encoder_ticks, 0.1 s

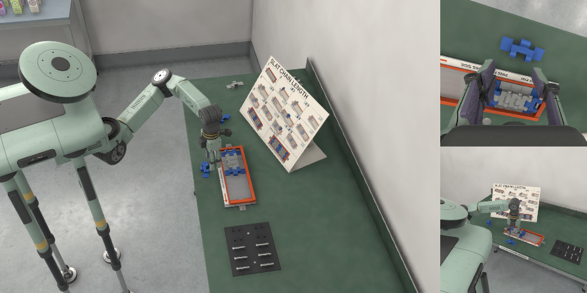R joints -29 106 69 112 67 102 -85, 584 -210 949, 0 0 -100, 5 100 0, 56. Torso joints 573. Base. Camera 70 -1339 2349, 30 61 -73, 90 -44 -1
1716,3260,2835,3321,2806,3211,1077,56,573,0,0,2048

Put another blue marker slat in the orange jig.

1685,3254,2828,3371,2797,3198,1253,56,573,0,0,2048
